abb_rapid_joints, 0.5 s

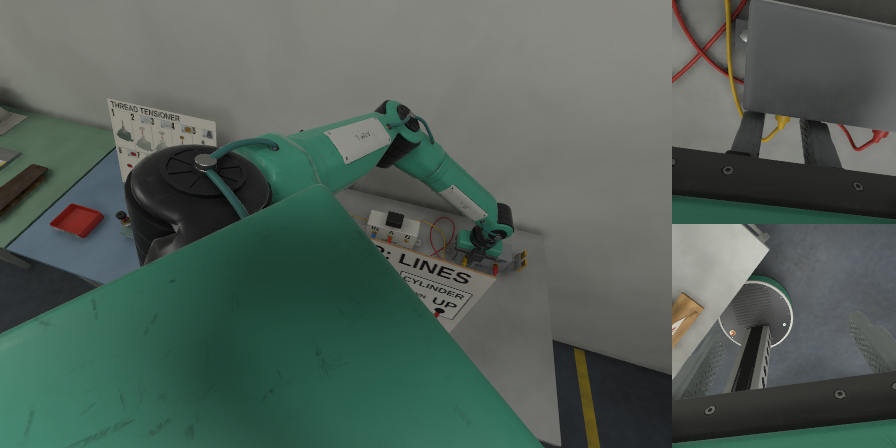R joints -24 132 34 114 -54 78 -138, 488 -310 595, 0 0 -100, 0 -100 0, 110. L joints 69 22 -114 62 -94 53 -96, 643 188 47, 0 -1 -100, 63 -78 0, 30. Torso joints 916. Base. Head 57 56. Camera 96 59 845, 30 47 -83, 84 -54 0
T_ROB_R: MoveAbsJ [-24.2,132.1,34.3,114.1,-53.9,77.8,-138.4], vmax, fine, tool0;
T_ROB_R: g_MoveTo 110.0;
T_ROB_L: MoveAbsJ [68.6,22.4,-113.6,62.1,-94.3,52.8,-95.9], vmax, fine, tool0;
T_ROB_L: g_MoveTo 30.2;
Set_torso [916.3];
Set_base [0.0,0.0,0.0];
Set_head [57.1,55.7];

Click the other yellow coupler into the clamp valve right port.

T_ROB_R: MoveAbsJ [-24.2,132.1,34.3,114.3,-54.0,77.6,-138.4], vmax, fine, tool0;
T_ROB_L: MoveAbsJ [71.4,24.6,-115.2,67.2,-94.6,53.3,-91.9], vmax, fine, tool0;
Set_torso [917.6];
Set_base [-0.2,-0.1,0.0];
